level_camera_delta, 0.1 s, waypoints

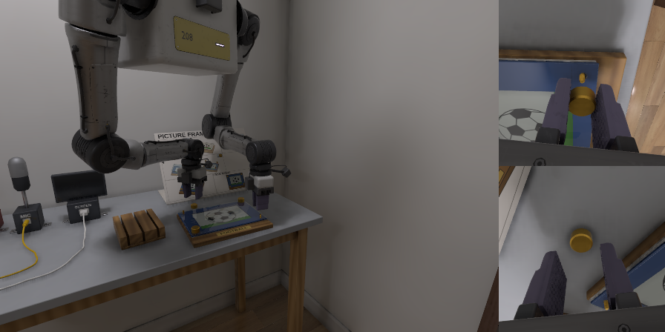R -212 343 925, 0 100 -1, 95 0 -31, 36. L 34 329 794, 0 100 1, 31 1 -95, 24. Base. Camera 398, 0 25 97, 100 0 0

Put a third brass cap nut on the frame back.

R501508502501499501500 L499502500500499500476 B500500500
